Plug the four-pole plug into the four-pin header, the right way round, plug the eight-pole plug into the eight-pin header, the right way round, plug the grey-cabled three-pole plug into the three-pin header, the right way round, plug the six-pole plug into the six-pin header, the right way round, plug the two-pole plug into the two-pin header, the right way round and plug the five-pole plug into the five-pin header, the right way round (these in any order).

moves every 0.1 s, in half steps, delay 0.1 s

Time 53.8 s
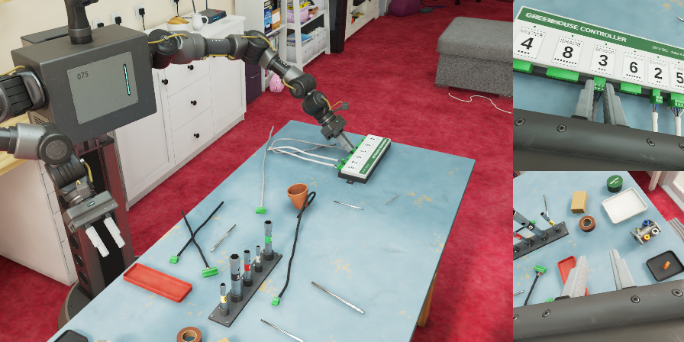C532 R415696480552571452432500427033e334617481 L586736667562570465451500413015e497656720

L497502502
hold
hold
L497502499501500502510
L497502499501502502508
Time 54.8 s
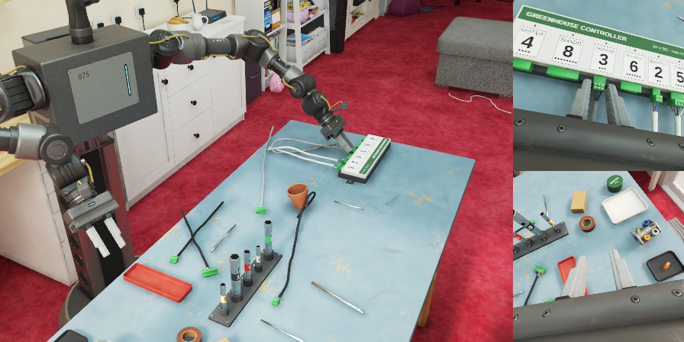C532 R415696480552571452432500427033e334617481 L585735668562570466451500413023e496654722

L456446485500510500500
L436448457499522498508
L423460430497530499500
L421472415496536498504
L419478409496538498500
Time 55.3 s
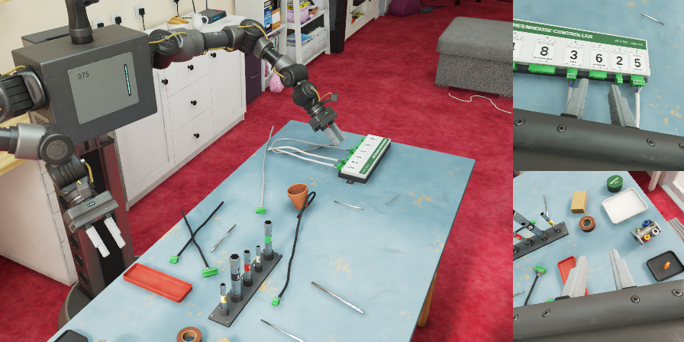C532 R415696480552571452432500427033e334617481 L570724657556569454437500422035e492647728

L419480409496538498505
L415478406497538499500
L415478406497540499504
L416476408496540498500
L416478408496538498504e514500485
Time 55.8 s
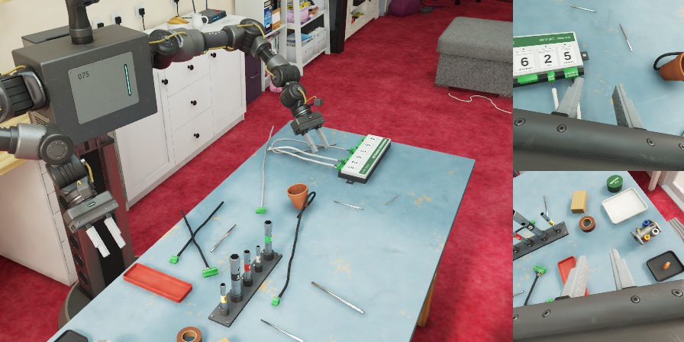C532 R415696480552571452432500427033e334617481 L550719634539567437415500447044e493647727

L416478408496538498500e515506479
L416478408497538499503e520510471
L414484412497538499500
L413486410496538500500
L414492412496538500500
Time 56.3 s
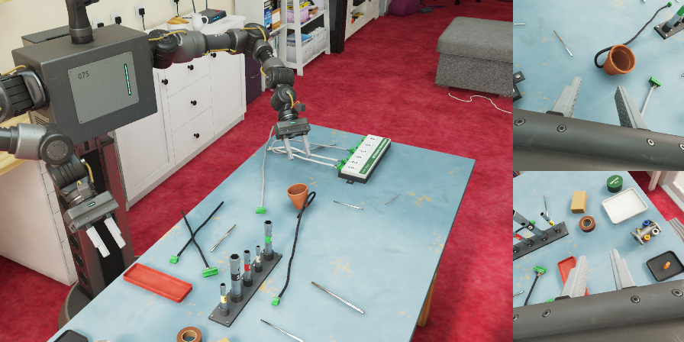C532 R415696480552571452432500427033e334617480 L530715612519565426403500475051e498650720

L413496410496540500500
L416508411497538499500
L415522413497538499500
L422546421497534499500
L431562432496530500500
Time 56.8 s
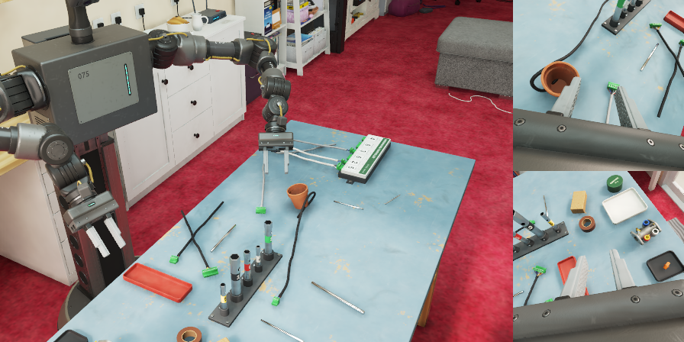C532 R415696480552571452432500427033e334617480 L509718591495563422400500507051e504659705

L446574446497520502500
L459576459498510501500e503546451
L472568473500504500500
L482550483
L492528491
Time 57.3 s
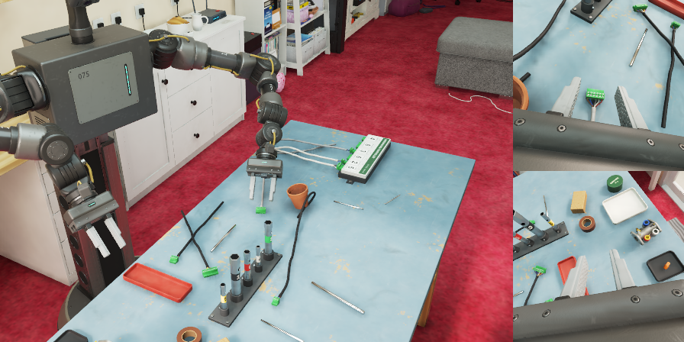C532 R415696480552571452432500427033e334617481 L500735581487562422401500517051e505670694

hold
hold
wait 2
L502504503500492500500
L504510507500486500500
L504522507500488500500
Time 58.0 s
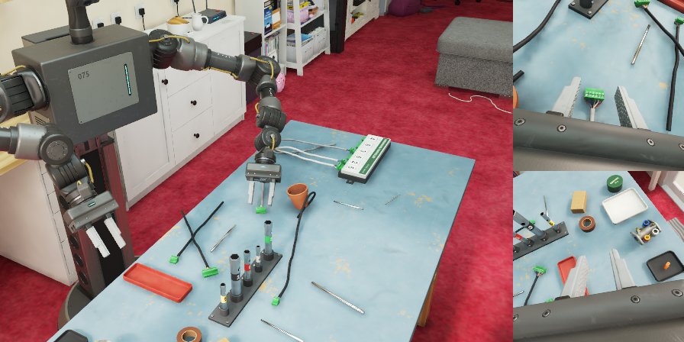C532 R415696480552571452432500427033e334617480 L500737581489562422401500514051e504671694

L503528505500492500500
L501522502
L501512502
L500502500
hold
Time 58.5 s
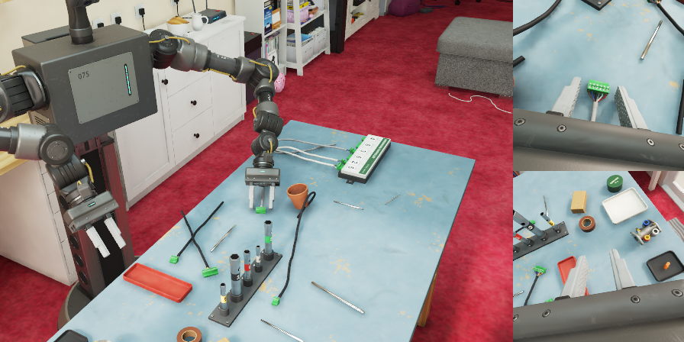C532 R415696480552571452432500427033e334617480 L500741582493562422400500509051e503674695

hold
L500500500500500500460
L500500500500500500460
L500500500500500500460
L500498500500500500460
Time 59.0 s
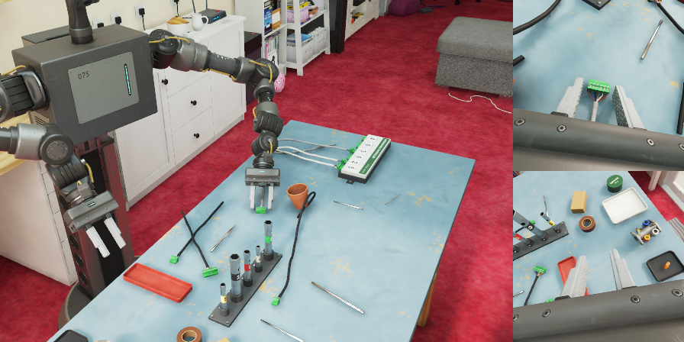C532 R415696480552571452432500427033e334617480 L500741582493562422400500509031e503674695

L500498500500500500469
hold
L500500500
hold
L500502500
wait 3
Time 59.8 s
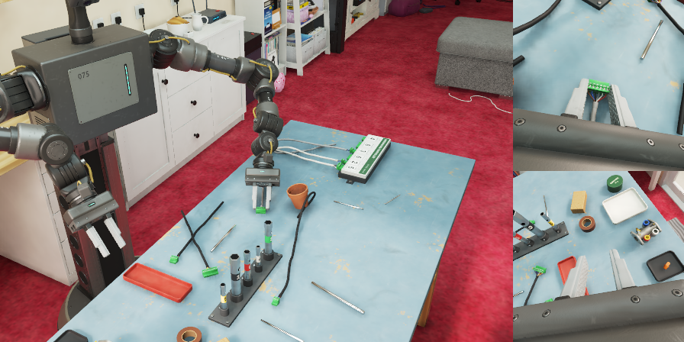C532 R415696480552571452432500427033e334617480 L500741582493562422400500509030e503674694

L499480505502500499500
L500454512504500500500
L502422520506500499500
L503404524509500499500
L503388528509500499500
L503384528510502501500
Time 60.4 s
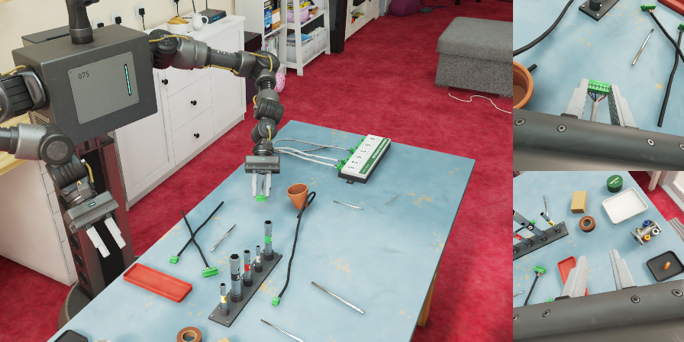C532 R415696480552571452432500427033e334617480 L501726586494565424400501508030e505663700

L504380530512502500500
L506382534512500500500
L513384541511496498500
L522390552511490498500e495432534
L539406568510482501500
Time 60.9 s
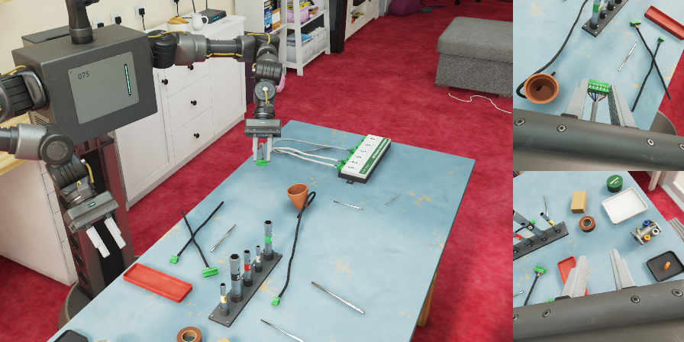C532 R415696480552571452432500427033e334617481 L502698595495571430400501507030e506647706

L556424581508476502500
L569448591505470501500
L577470596503464501500
L582486598503462501500
L586494600502460499500
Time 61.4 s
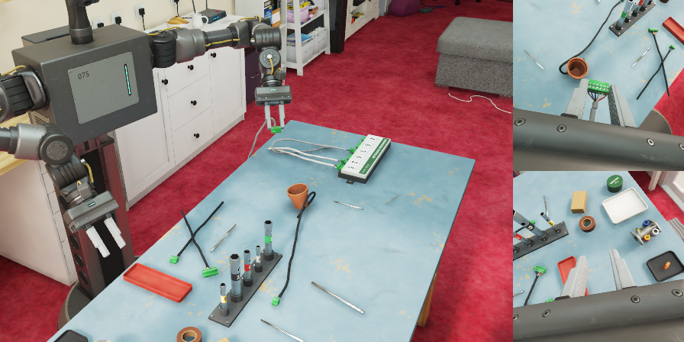C532 R415696480552571452432500427033e334617481 L517684615511574434401500483030e497639723

L585498598500460500500
L583502599500460500500
L586506600500460500500
L587514597501458497500
L587532590498458497500
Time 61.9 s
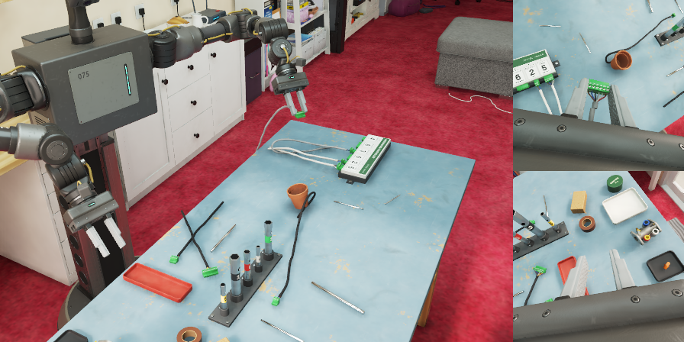C532 R415696480552571452432500427033e334617481 L538684639532574441412500452030e486636735

L585548582497458495500
L581568568494462494500
L576584552493464492500
L568598536492468491500
L561606524494470490500
